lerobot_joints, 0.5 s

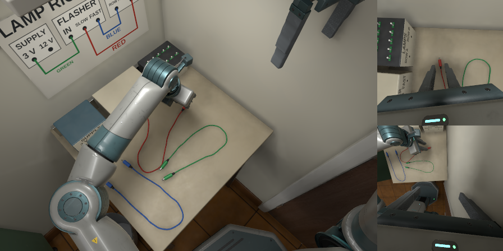R joints 168 -18 143 66 -157 -113 -26, 458 -249 440, 0 0 -100, 0 -100 0, 128. L joints 105 9 -86 76 102 -79 2, 677 -102 66, 14 -32 -94, -92 -40 0, 30. Torso joints 445. Base. Camera 285 141 813, 37 -25 -90, -56 -83 1
{"right_j1.pos": 168.2, "right_j2.pos": -17.6, "right_j3.pos": 142.6, "right_j4.pos": 66.1, "right_j5.pos": -157.0, "right_j6.pos": -113.0, "right_j7.pos": -26.2, "right_grip.pos": 100, "left_j1.pos": 104.6, "left_j2.pos": 9.1, "left_j3.pos": -86.3, "left_j4.pos": 75.8, "left_j5.pos": 101.7, "left_j6.pos": -79.0, "left_j7.pos": 1.7, "left_grip.pos": 23, "t1.pos": 444.7, "forward.pos": 0.0, "left.pos": 0.0, "turn_left.pos": 0.0}

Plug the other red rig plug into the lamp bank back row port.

{"right_j1.pos": 168.1, "right_j2.pos": -17.5, "right_j3.pos": 142.6, "right_j4.pos": 66.1, "right_j5.pos": -157.0, "right_j6.pos": -113.0, "right_j7.pos": -26.3, "right_grip.pos": 100, "left_j1.pos": 100.5, "left_j2.pos": 7.8, "left_j3.pos": -87.9, "left_j4.pos": 75.6, "left_j5.pos": 98.3, "left_j6.pos": -76.2, "left_j7.pos": 2.5, "left_grip.pos": 23, "t1.pos": 444.8, "forward.pos": 0.2, "left.pos": 0.0, "turn_left.pos": 0.0}
